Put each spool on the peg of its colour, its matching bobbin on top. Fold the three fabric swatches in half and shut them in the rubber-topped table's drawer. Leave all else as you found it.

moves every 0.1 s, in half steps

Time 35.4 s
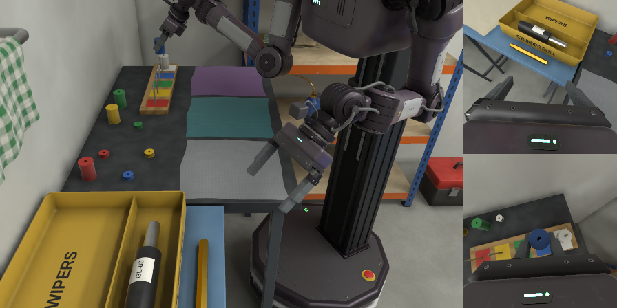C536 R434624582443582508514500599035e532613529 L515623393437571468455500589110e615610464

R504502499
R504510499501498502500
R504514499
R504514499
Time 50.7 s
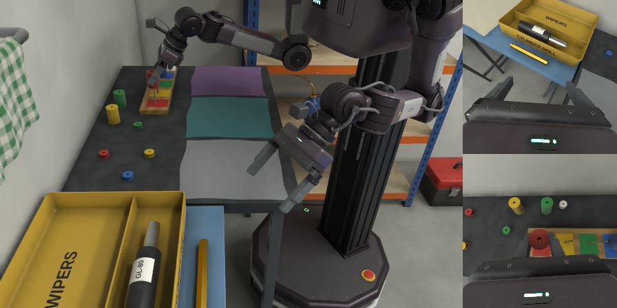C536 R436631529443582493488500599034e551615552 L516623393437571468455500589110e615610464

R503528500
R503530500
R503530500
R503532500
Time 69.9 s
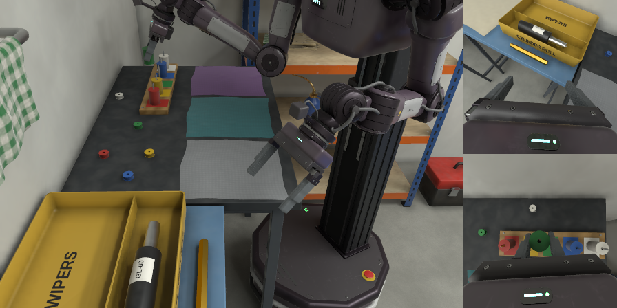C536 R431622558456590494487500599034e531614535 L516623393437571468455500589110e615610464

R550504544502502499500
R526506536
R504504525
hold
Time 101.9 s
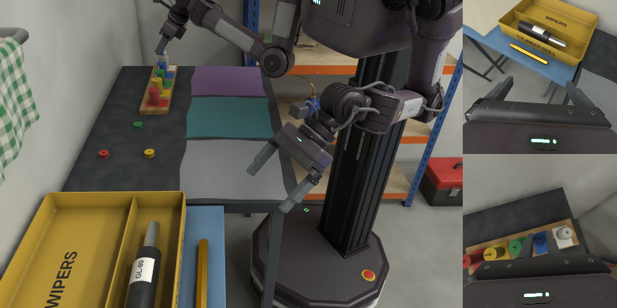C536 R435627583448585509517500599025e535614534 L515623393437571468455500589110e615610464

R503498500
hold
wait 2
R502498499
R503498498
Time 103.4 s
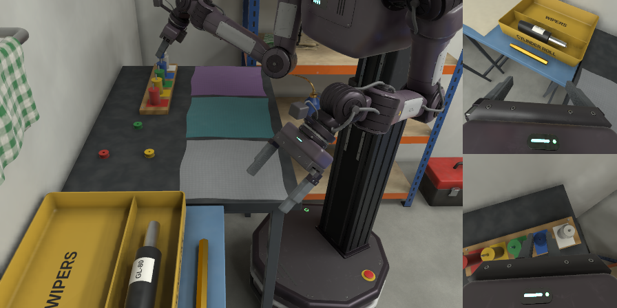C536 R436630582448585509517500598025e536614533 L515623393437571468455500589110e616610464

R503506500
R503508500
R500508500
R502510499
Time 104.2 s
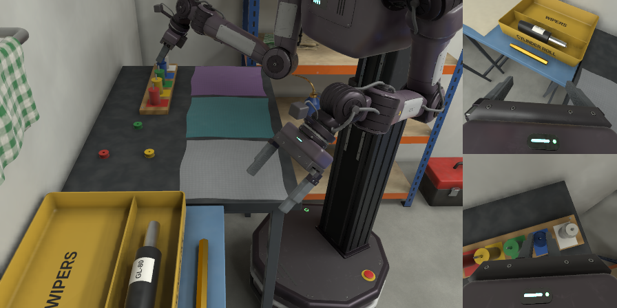C536 R435635582448585509517500598025e537614530 L515623393437571468455500589110e615610464

hold
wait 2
R503498500500500500519
hold
hold
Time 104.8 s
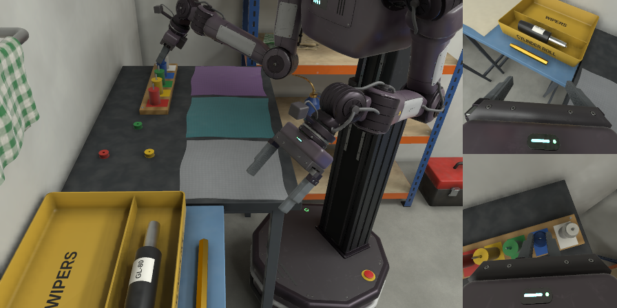C536 R436635582448585509517500598030e537614530 L515623393437571468455500589110e615610464

hold
hold
hold
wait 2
R502464499498500501500
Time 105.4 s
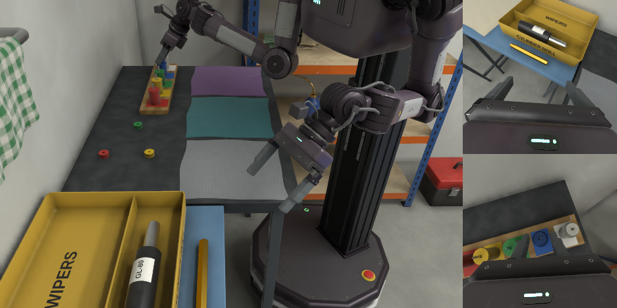C536 R436635582448585509517500598044e537614530 L515623393437571468455500589110e616610464

R499436496498498501500
R489448476500496500500
R476478453501492502500
R468490444500490503500
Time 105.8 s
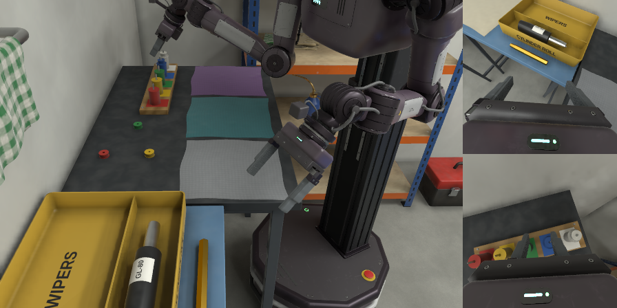C536 R432626575447584507513500599044e536615536 L516623393437571468455500589110e616610464

R470490439500490503500
R483494427500490503500
R497500416500490500500
R502502409500490500500
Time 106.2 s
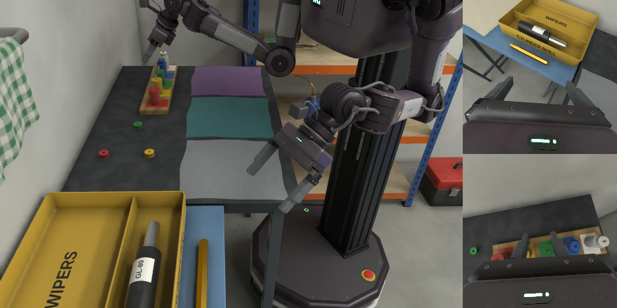C536 R428625559446584503506500600044e538615539 L515623393437571468455500589110e616610464

R501502408498490501500
R501502408498488501500
R501502408500488500500
R500502409500488500500
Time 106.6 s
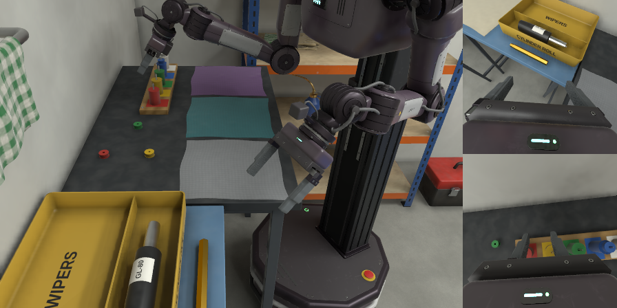C536 R428626538445584499498500600044e540615546 L516623393437571468455500589110e616610464

R500502409498490501500
R501500408498490501500
R502500409500488500500
R502502409500488500500
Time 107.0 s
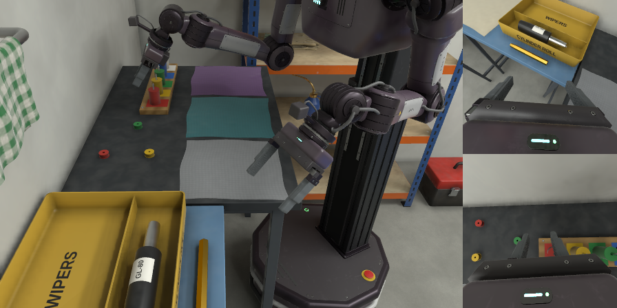C536 R428627518446584494490500599044e536615552 L516623393437571468455500589110e616610464

R502506412500490500503
R507526431498492501500
R510548451498494501500
R515558460499494498500e522506473
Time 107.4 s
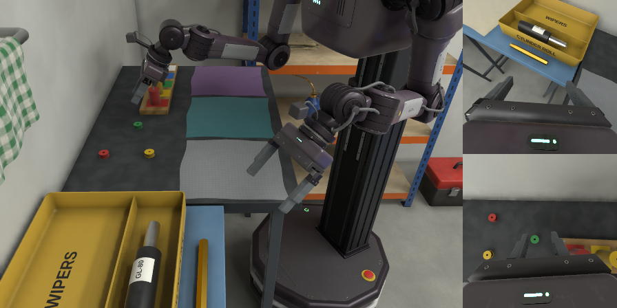C536 R429635504446584491484500599047e533614552 L516623393437571468455500589110e616610464

R511560466499494498500
R501568476
R490572490
R492554499
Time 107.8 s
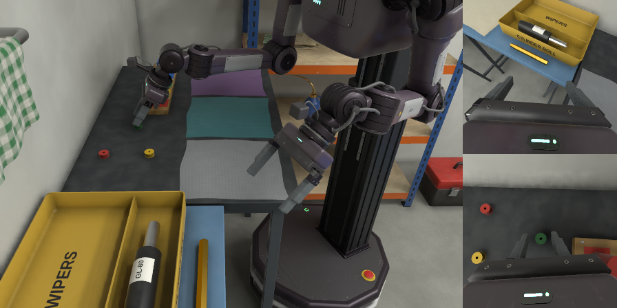C536 R429650499447584490482500598047e537615545 L516623393437571468455500589110e616610464

R498528501
R502512503
R501506502
hold
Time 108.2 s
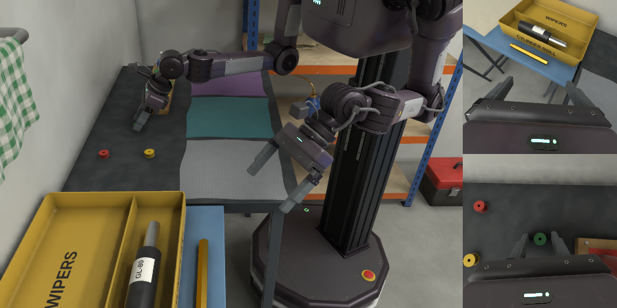C536 R429653500447584490482501598047e539615543 L516623393437571468455500589110e616610464

hold
hold
R503498500501500502497
hold
R501498502500500500500
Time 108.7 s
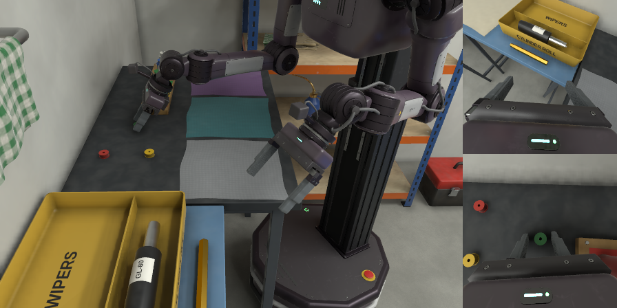C536 R429653500446584490482500598047e538615544 L516623393437571468455500589110e616610464

hold
hold
R503498500500500500497
hold
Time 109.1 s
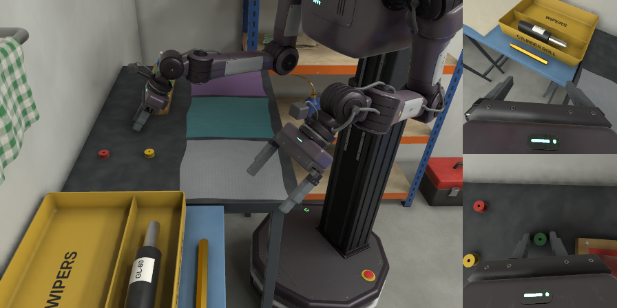C536 R429653500446584490482500598041e538615544 L516623393437571468455500589110e616610464

R501498502500500500497
hold
R501500502500500500497
hold
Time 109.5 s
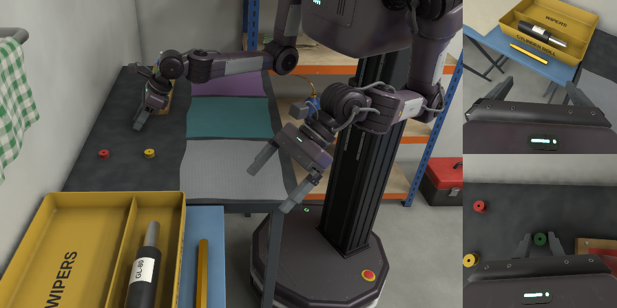C536 R429653500446584490482500598035e538615544 L516623393437571468455500589110e616610464

R503498500500500500497
hold
R500498500498500501497
hold
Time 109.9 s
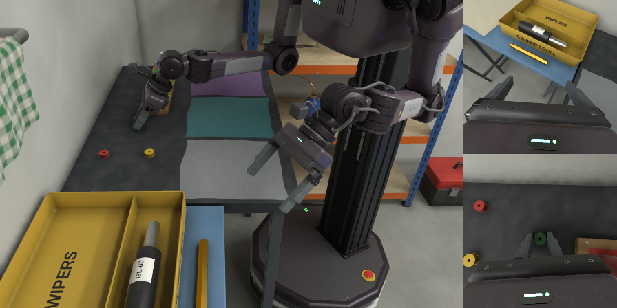C536 R428653500446584490482500598029e539615544 L516623393437571468455500589110e616610464

R503500500500500500497
hold
R501498502500500500497
hold
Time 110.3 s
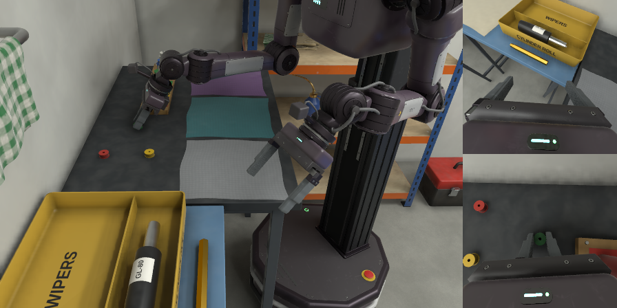C536 R429653500446584490482500598025e539615544 L516623393437571468455500589110e616610464

R501498502500500500497
hold
hold
R502476499
R502452499
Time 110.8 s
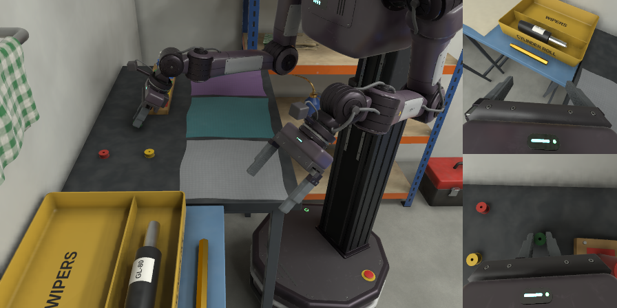C536 R429649499446584490482500598025e538615544 L516623393437571468455500589110e616610464

R501442502
R501444504
R499442518501502502500
R498438532501504502500
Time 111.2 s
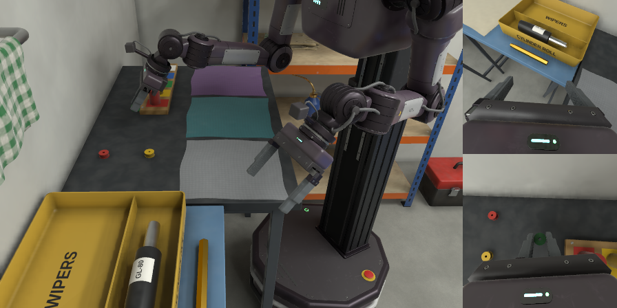C536 R428637502446583491483500599025e534615548 L516623393437571468455500589110e616610464

R497436538500504500500
R496442544499506498500
R500462561500508500500
R506484579500510500500
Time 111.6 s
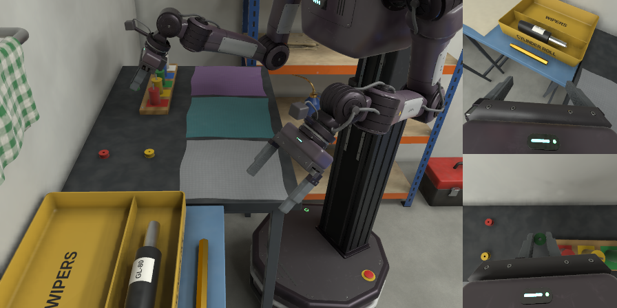C536 R428627514446584493488500599025e532614551 L515623393437571468455500589110e616610464

R510492587500512500500
R510494587500512500500
R510494587502510499500
R510494587502510499500
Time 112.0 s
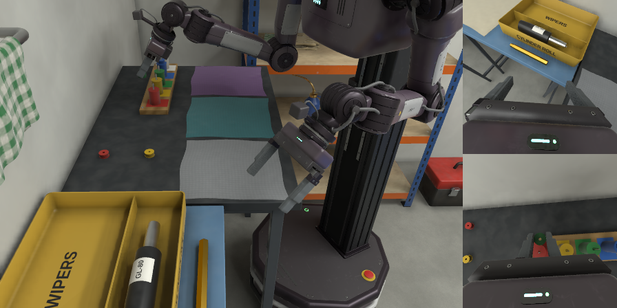C536 R429625533446584498496500600025e539615550 L516623393437571468455500589110e616610464

R510494587501512502500
R510494587501512502500
R517498580500512500500
R526506571500510500500
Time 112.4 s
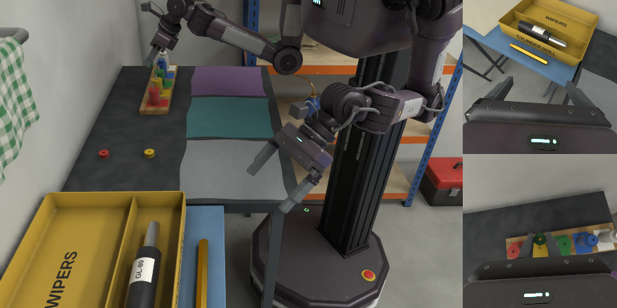C536 R432625551446584502505501600025e543616545 L515623393437571468455500589110e616610464

R530510568501510502500
R528506565503508500500
R515504552502506499500
R500504533
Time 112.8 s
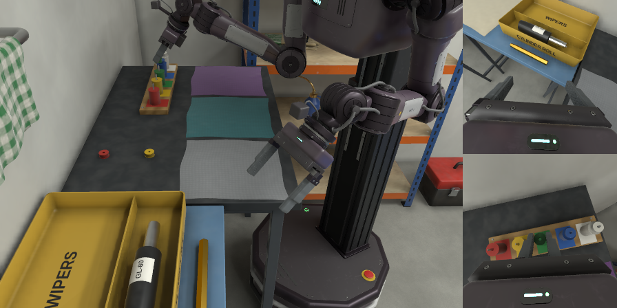C536 R436627564446584506510500599025e546615538 L516623393437571468455500589110e616610464

R497504515
hold
hold
hold
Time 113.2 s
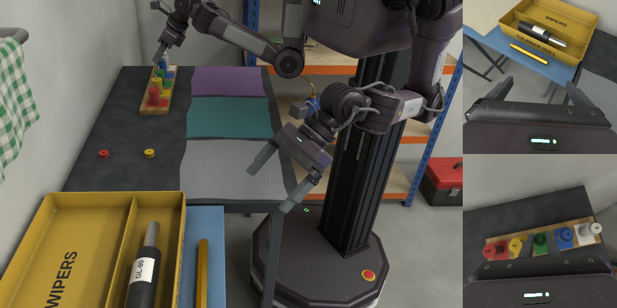C536 R436627565446584506510500599025e545615537 L515623393437571468455500589110e616610464

hold
R503498500
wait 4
R501504502
R502510503
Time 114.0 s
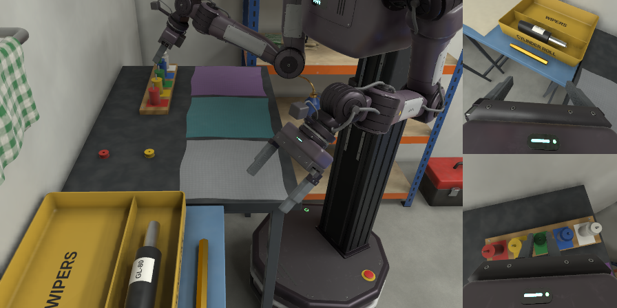C536 R436628565446584506510500599025e545615536 L516623393437571468455500589110e616610464

R503512500
R503508500e508500491
R503506500e508500494
R503506500e505500496
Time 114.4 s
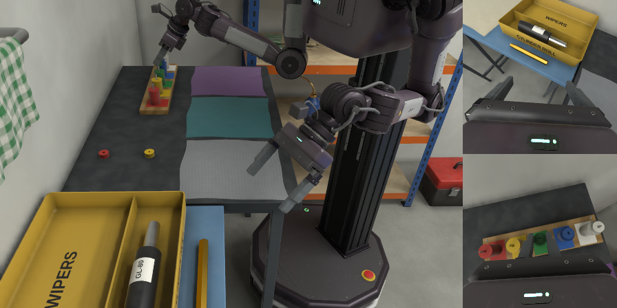C536 R436630565446584506510500599025e546615534 L516623393437571468455500589110e616610464

R502506499e502500496
R502508499e503500498
R502510499e503500498
R503512500e504502499
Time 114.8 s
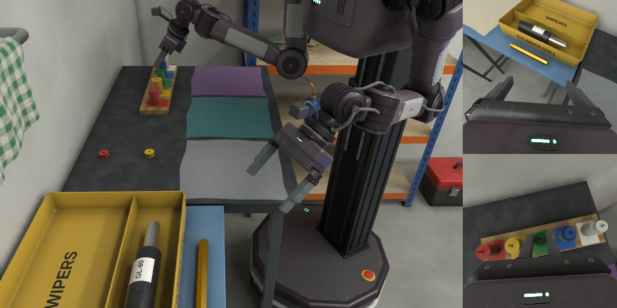C536 R436633565446584506510500599025e547615534 L515623393437571468455500589110e616610464

R501512502e503502498
R501510502498500501500e503500498
R503508500
R503506500
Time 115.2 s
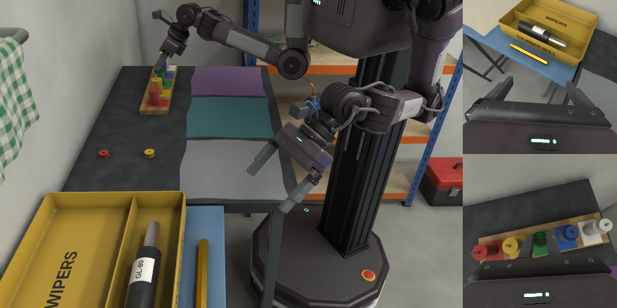C536 R436635565446584505510501599025e548615533 L515623393437571468455500589110e615610464

R503502500
hold
hold
R501498502500500500519
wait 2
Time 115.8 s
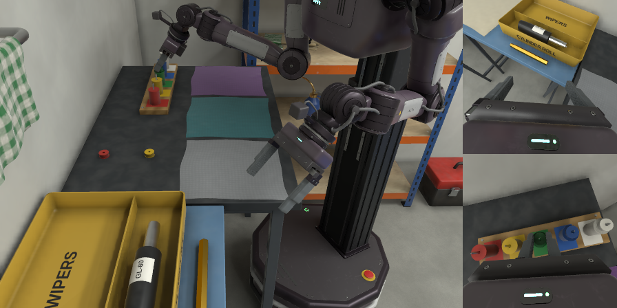C536 R436635565446584505510501599030e548615533 L516623393437571468455500589110e615610464

hold
hold
hold
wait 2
R500466500
